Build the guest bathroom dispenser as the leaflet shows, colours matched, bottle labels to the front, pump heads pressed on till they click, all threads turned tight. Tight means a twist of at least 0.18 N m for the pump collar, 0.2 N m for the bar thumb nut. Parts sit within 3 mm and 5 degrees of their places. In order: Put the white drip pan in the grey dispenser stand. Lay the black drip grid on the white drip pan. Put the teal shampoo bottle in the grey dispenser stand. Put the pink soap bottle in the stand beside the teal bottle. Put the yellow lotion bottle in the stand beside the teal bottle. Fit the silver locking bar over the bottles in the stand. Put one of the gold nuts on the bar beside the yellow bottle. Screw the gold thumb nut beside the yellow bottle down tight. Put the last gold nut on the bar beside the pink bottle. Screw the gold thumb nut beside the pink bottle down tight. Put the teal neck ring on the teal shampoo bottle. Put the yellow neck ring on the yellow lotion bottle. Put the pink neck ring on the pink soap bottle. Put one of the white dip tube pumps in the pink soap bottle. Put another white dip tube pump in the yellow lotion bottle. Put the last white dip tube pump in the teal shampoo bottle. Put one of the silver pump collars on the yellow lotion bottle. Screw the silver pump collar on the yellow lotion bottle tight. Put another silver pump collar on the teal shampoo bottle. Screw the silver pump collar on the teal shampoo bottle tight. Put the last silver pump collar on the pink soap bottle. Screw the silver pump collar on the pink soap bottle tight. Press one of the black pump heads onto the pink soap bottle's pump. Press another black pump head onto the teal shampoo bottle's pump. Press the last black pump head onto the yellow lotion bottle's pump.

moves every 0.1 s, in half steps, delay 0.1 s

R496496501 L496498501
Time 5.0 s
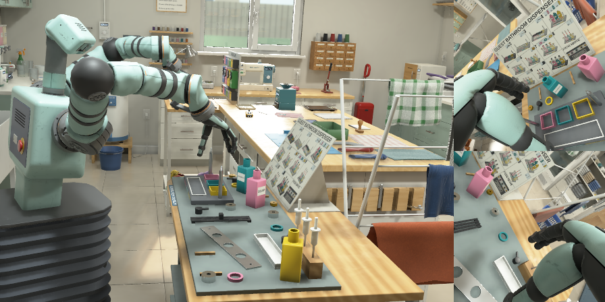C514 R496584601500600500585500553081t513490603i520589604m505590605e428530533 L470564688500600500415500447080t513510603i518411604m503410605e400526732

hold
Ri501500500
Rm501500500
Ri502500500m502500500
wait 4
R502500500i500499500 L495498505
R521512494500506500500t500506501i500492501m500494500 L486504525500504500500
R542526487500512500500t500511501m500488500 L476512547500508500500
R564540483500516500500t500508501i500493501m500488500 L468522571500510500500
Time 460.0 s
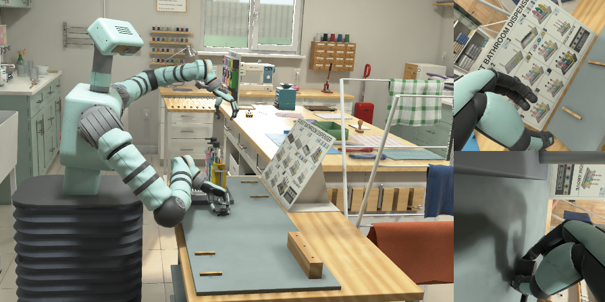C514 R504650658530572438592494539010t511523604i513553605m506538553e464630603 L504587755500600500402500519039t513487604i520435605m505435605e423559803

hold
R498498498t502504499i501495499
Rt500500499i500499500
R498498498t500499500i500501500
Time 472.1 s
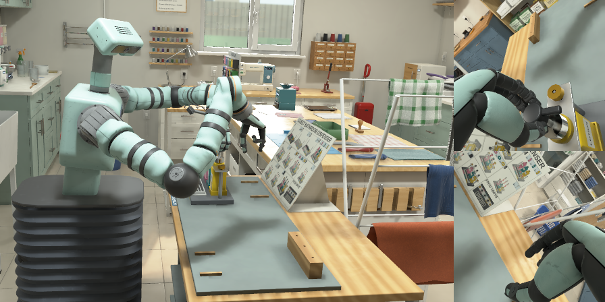C514 R523587626500600500588500548026t512513604i513566606m506536562e474598575 L499606701499600497435501576015t513475604i521446605m505448604e453573786

L498508502492500503500t504473489i497515495m500511495
L498510502492500503500t504473488
L498510502494500503500
Lm499512495
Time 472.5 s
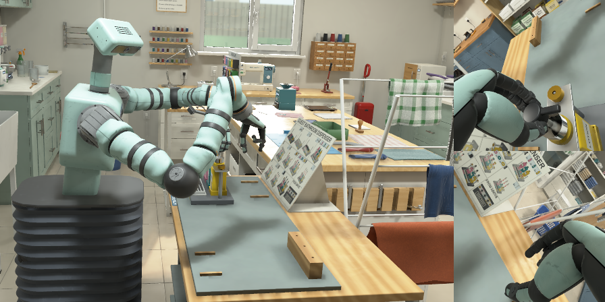C514 R523587626500600500588500548026t512513604i513566606m506536562e474598575 L499606701497600492435504576014t513474604i520446605m506447604e452575786

hold
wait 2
L498498500t503476490i498516494m499511495
L498494500t503478491i498515494m500510495
L498492500t503479492i498514495m500509496
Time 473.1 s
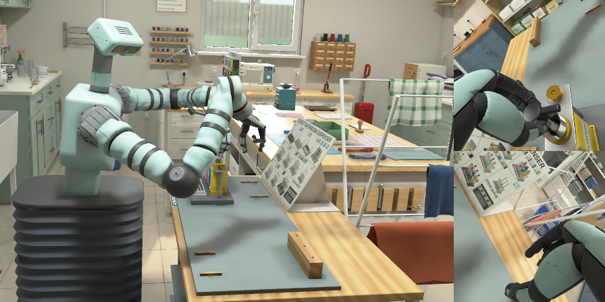C514 R523587626500600500588500548026t512513604i513566606m506536562e474598575 L499606701496600492435504576014t513474604i520446605m505447605e451576787

Lt502486496i498510497m500506498
Lt501487496m500505498
Lt502484495m500506498
Lt501487496i498508498m500505498
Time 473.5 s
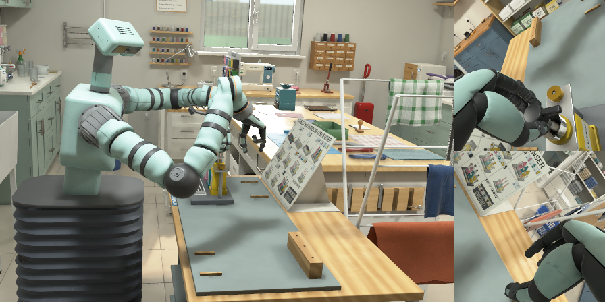C514 R523587626500600500588500548026t512513604i513566606m506536562e474597575 L499606701496600492435504576016t513475604i520446605m505447605e451575787

Lt501495499i500503499m500502499
Lt500501500i500499500m500499500
Lt500501500m500499500
Lt500502500i500498500m500498500
Lt500502500i500498500m500498500
Lt500506500i500494500m500494500
L498498500t500510500i500490500m500490500
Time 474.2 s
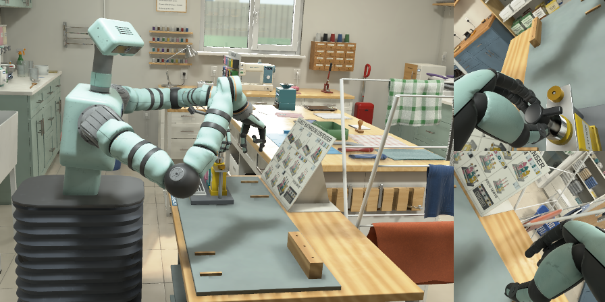C514 R523587626500600500588500548026t512513604i513566606m506536562e474597575 L499606701496600492435504576021t513478604i521443605m505445605e451575787

Li500493500
hold
Lt500502500
Li499500500
